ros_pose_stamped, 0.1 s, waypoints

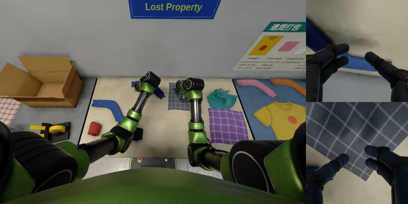R 542 -189 872, 4 -5 -100, -80 -59 0, 25, tips 0 -22 146, 12 20 147, -12 21 147. L 586 69 872, 33 -3 -94, -4 100 -5, 25, tips 0 21 146, 12 -21 147, -12 -20 147. Base. Head 0 62. Camera 98 -1 1622, 47 0 -88, 0 -100 0
right_pose: {position: {x: 0.5419, y: -0.1893, z: 0.8719}, orientation: {x: 0.893, y: -0.450, z: 0.028, w: 0.016}}
right_gripper: {position: 0.0250}
right_thumb: {thumb_x: 0.0000, thumb_y: -0.0217, thumb_z: 0.1457}
right_index: {index_x: 0.0115, index_y: 0.0203, index_z: 0.1467}
right_middle: {middle_x: -0.0115, middle_y: 0.0205, middle_z: 0.1465}
left_pose: {position: {x: 0.5861, y: 0.0689, z: 0.8721}, orientation: {x: -0.023, y: 0.986, z: -0.021, w: 0.166}}
left_gripper: {position: 0.0248}
left_thumb: {thumb_x: 0.0000, thumb_y: 0.0214, thumb_z: 0.1456}
left_index: {index_x: 0.0115, index_y: -0.0205, index_z: 0.1466}
left_middle: {middle_x: -0.0115, middle_y: -0.0204, middle_z: 0.1467}
base: {forward: 0.0000, left: 0.0000, turn_left: 0.000}
head: {pan: 0.000, tilt: 1.084}

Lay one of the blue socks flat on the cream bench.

right_pose: {position: {x: 0.5511, y: -0.1539, z: 0.8675}, orientation: {x: 0.891, y: -0.452, z: 0.039, w: 0.016}}
right_gripper: {position: 0.0261}
right_thumb: {thumb_x: 0.0000, thumb_y: -0.0212, thumb_z: 0.1458}
right_index: {index_x: 0.0115, index_y: 0.0204, index_z: 0.1467}
right_middle: {middle_x: -0.0115, middle_y: 0.0202, middle_z: 0.1467}
left_pose: {position: {x: 0.6199, y: 0.1021, z: 0.8683}, orientation: {x: -0.023, y: 0.991, z: -0.013, w: 0.130}}
left_thumb: {thumb_x: 0.0000, thumb_y: 0.0212, thumb_z: 0.1457}
left_index: {index_x: 0.0115, index_y: -0.0210, index_z: 0.1470}
left_middle: {middle_x: -0.0115, middle_y: -0.0209, middle_z: 0.1471}
base: {forward: 0.0005, left: -0.0008, turn_left: 0.000}
head: {pan: 0.003, tilt: 1.083}
